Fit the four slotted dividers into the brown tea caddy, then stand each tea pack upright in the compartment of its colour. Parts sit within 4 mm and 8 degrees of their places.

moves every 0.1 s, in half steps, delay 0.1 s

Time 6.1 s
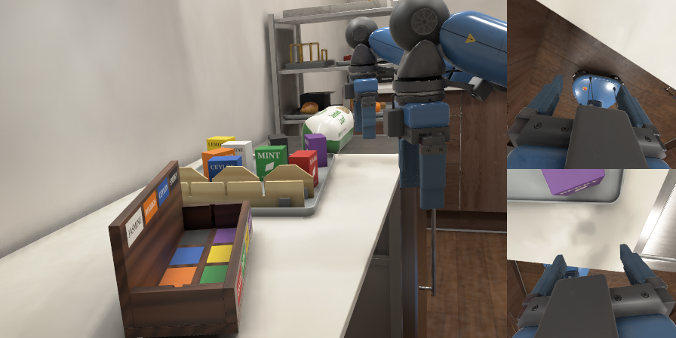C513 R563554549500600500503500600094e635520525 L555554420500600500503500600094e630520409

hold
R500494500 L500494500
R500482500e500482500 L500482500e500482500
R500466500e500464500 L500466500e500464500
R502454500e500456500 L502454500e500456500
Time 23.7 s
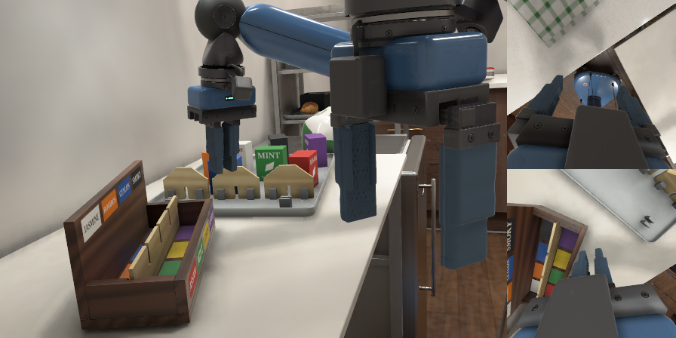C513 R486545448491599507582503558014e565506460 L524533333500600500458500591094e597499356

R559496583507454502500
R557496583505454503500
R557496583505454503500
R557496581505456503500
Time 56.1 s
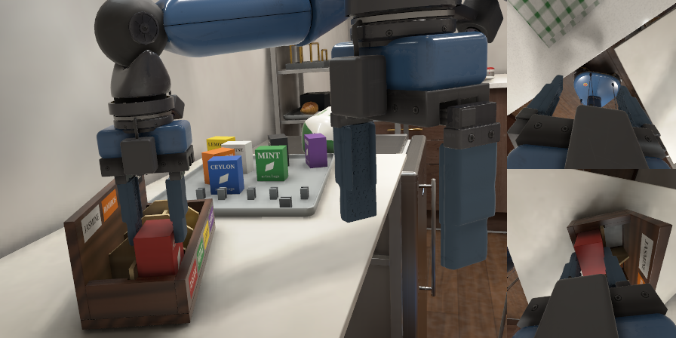C513 R469552388500600501400500503041e535479430 L524533333500600500458500591094e597499356

hold
R500502500
hold
hold
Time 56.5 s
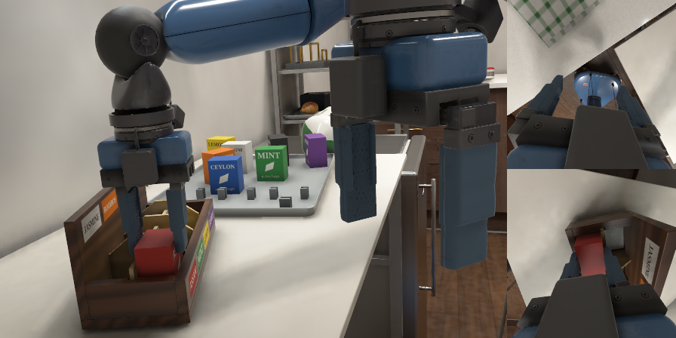C513 R469554388500600501400500503041e535477429 L524533333500600500458500591094e597499356

hold
hold
hold
R501478504
R505458511500504500500
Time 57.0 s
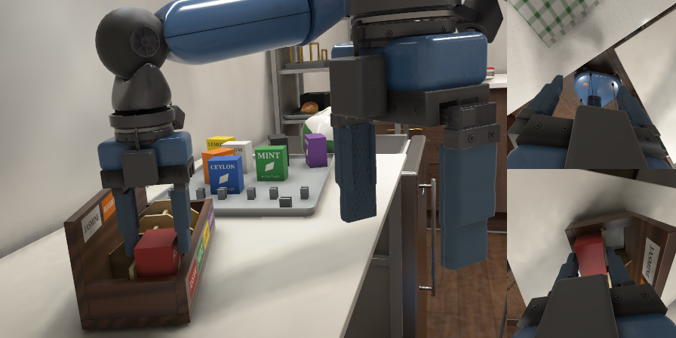C513 R469554388500600501400500503050e535478429 L524533332500600500458500591094e597499356

R512456540500516500500
R519464571500526500500
R526478590500534500500
R528492600500538500503
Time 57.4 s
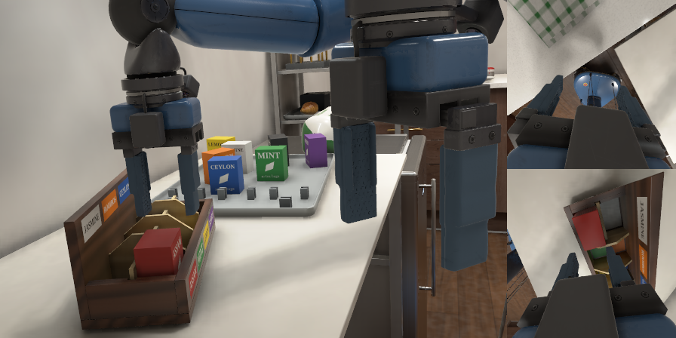C513 R471545396500600500401500514050e540487436 L524533332500600500458500591094e597499356

R529498604500540500500
R529500604502540500500
R529500602501540498500
R529498602500540498500
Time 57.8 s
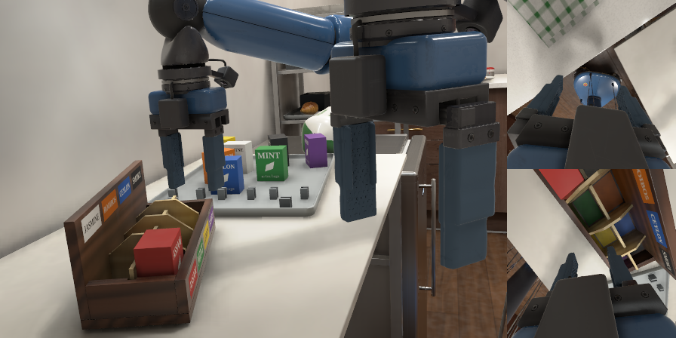C513 R478544421500600500411499545053e550498449 L524533333500600500458500591094e597499356

R527498603500540500500
R527500603502538500500
R528500600502538500503
R528498600500540500500
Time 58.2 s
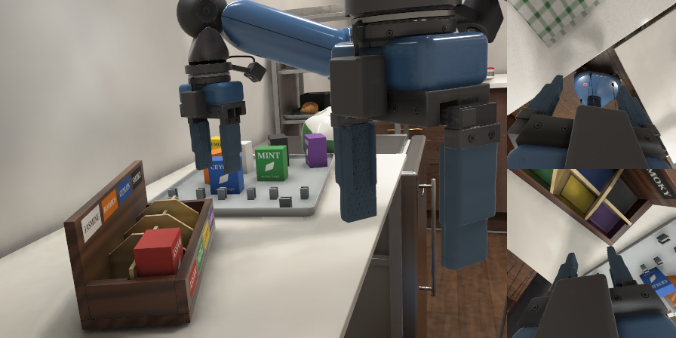C513 R484544444500600500429500570053e559504459 L524533333500600500458500591094e597499356

R528498600500540500500
R526498601502538500500
R526498601502538500500
R528498600500538500500
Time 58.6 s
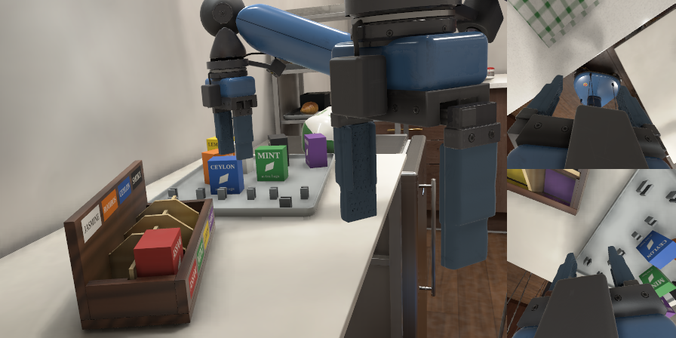C513 R489543464500600500450500587056e566507466 L524533333500600500458500591094e597499356

R528498600500538500500
R529500602502538500500
R526500601502538500500
R526498601502540500500
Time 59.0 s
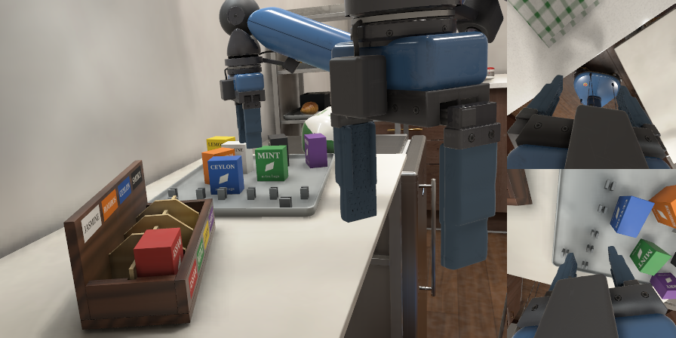C513 R496543489500600500481500598056e570508472 L524533333500600500458500591094e597499356

R526496601502540500500
R528498600500538500500
R527502596500536500500
R523506587502534500500
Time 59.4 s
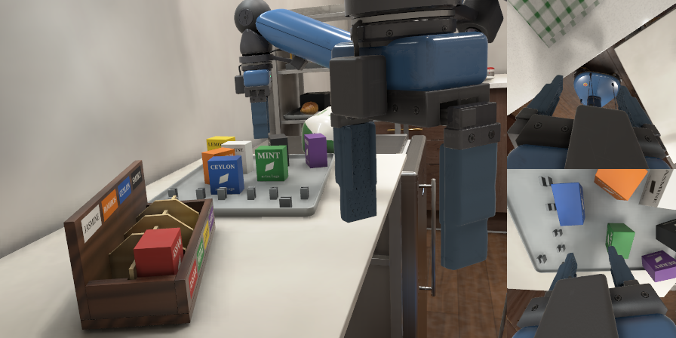C513 R502543512500600499511501599056e571508478 L524533333500600500458500591094e597499356

R517512562502524500500
R511518536502514500500
R504514516
hold
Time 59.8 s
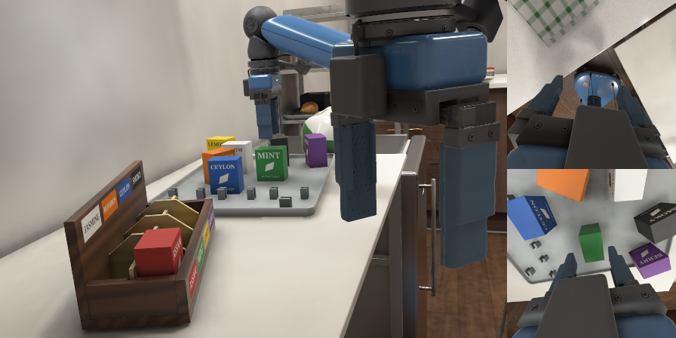C513 R505546524500600500527500596056e571507482 L524533333500600500458500591094e597499356

R500500500500500500500
hold
R500502500
R500512500
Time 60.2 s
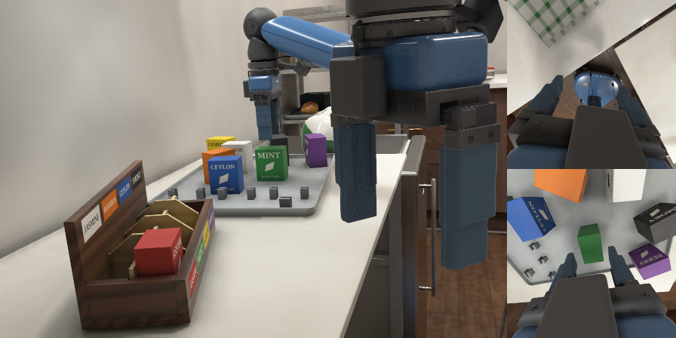C513 R505547524500600500528500596056e571507482 L524533332500600500458500591094e597499356

R502524500
R502530500
R500530500
R500526500
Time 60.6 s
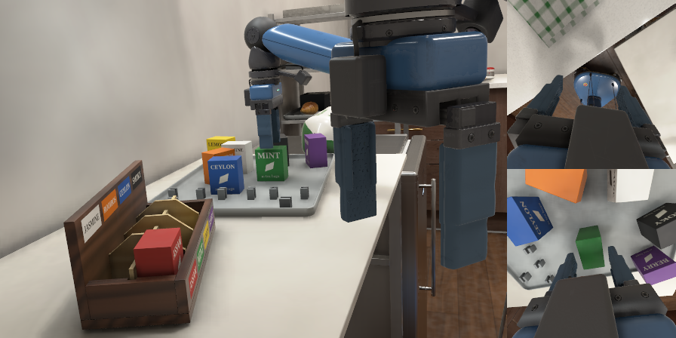C513 R505552524500600500527500596056e572507482 L524533333500600500458500591094e597499356

R500520500500502500483
R500512500
R500504500
hold
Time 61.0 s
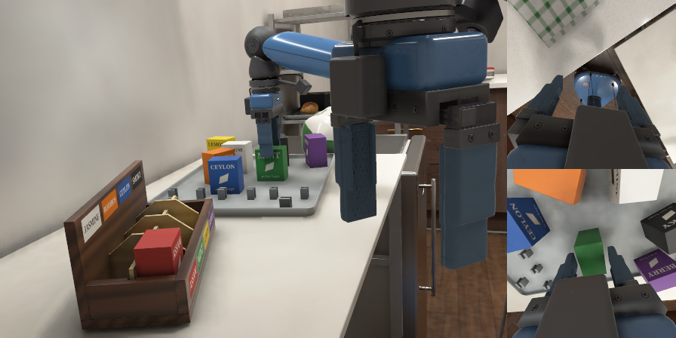C513 R505556524500600500528500596047e572507482 L524533333500600500458500591094e597499356

hold
hold
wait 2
R502480500500500502500
R503456497503500505500
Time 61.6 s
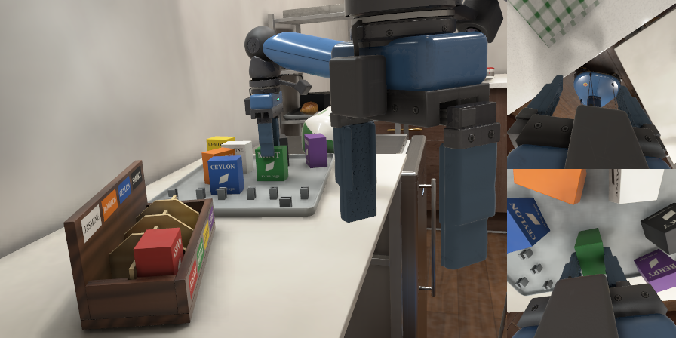C513 R505556524500600500528500596041e572508482 L524533333500600500458500591094e597499356

R503434497504500507500
R504424491504502509500
R496430468505508511500
R488444441505516511500
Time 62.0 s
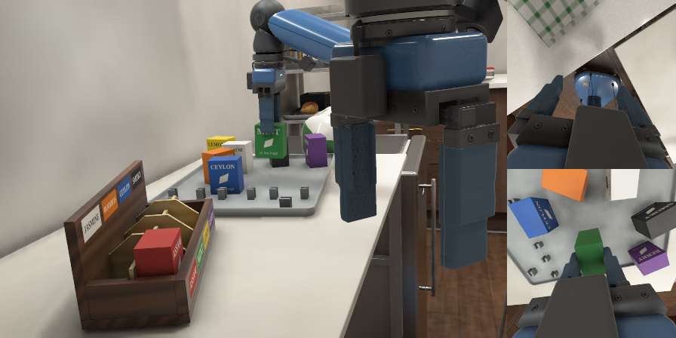C513 R506541522494600504530498595041e574508481 L524533333500600500458500591094e597499356

R479466421500524508500
R474486408495530505500
R471496404493530504500
R471498404493530504500
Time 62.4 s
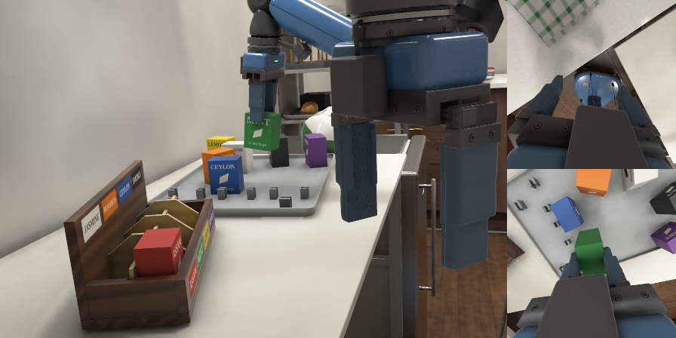C513 R501534504489599505548501588041e576509475 L524533332500600500458500591094e597499356

R471498404493530504500
R471496404491530504500
R471496404490530502500
R471498404492530500500
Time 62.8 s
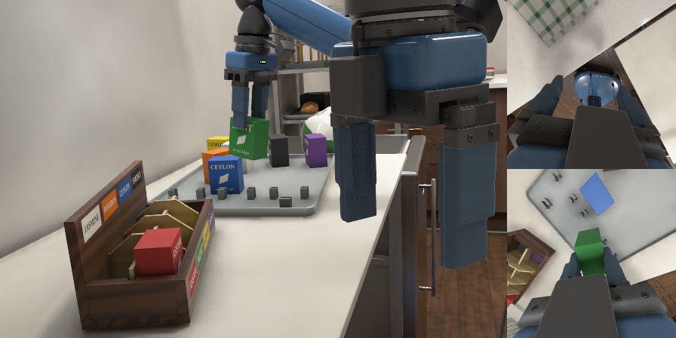C513 R495534482487599502567507574041e575509471 L524533333500600500458500591094e597499356

R469498405492532500500
R467496405491532498500
R466496403491530498500
R466496403493530498500
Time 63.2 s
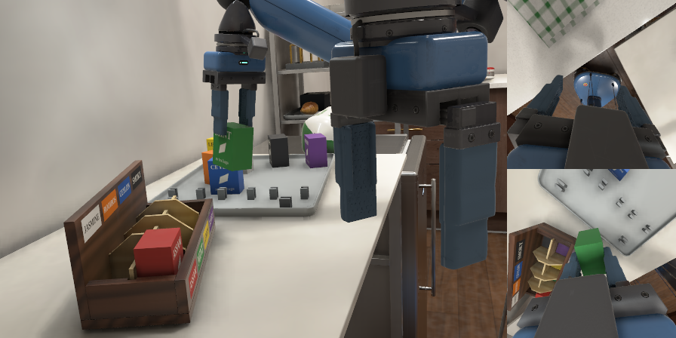C513 R488533461489599500583510556041e569508466 L524533333500600500458500591094e597499356

R468496403495530495500
R466494403494530493500
R464494404496532491500
R464496404498532490500
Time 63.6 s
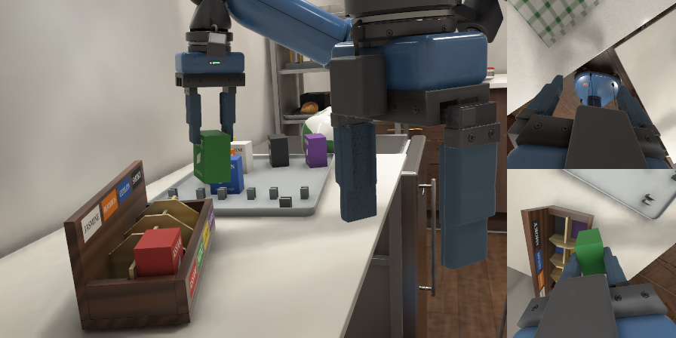C513 R480532439493600499594507534041e558504459 L524533333500600500458500591094e597499356

R466496401498530492500
R466496401500530492500
R469498407501530494500
R474502416500526498500
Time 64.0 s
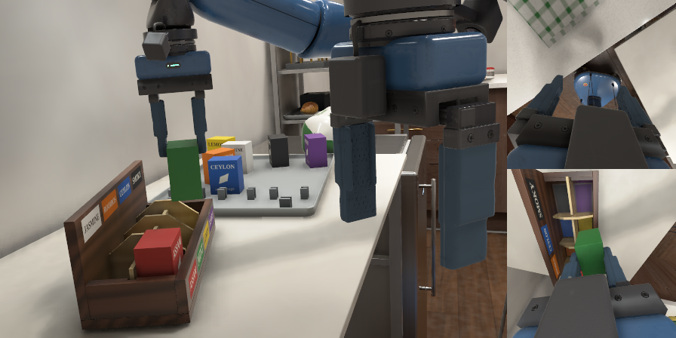C513 R473532417500600500599500511041e546495448 L524533333500600500458500591094e597499356

R482512441500520500500
R490518465500512500500
R495512487
hold
